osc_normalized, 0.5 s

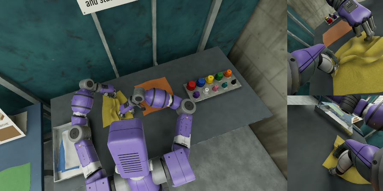R 501 -18 15, 0 0 -100, 0 100 0, 45, tips 15 17 125, 24 76 126, 6 76 125, -10 40 66. L 665 54 33, 0 0 -100, 0 100 0, 0, tips 19 -45 121, 23 -59 124, 3 -46 123, -10 -43 56. Base. Camera 91 -78 989, 46 -8 -88, -30 -95 -8

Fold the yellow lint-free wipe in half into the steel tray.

[0.002, -0.054, 0.003, 0.000, 0.000, 0.000, 0.05, 0.000, 0.000, 0.000, 0.000, 0.000, 0.000, 0.006, 0.005, -0.001, 0.000, 0.000, 0.000, 0.000, 0.000, 0.000, 0.000, 0.000, 0.000, 1.00, 0.000, 0.000, 0.000, 0.000, 0.000, 0.000, 0.000, 0.000, 0.000, 0.000, 0.000, 0.000, 0.000, 0.000, 0.000]
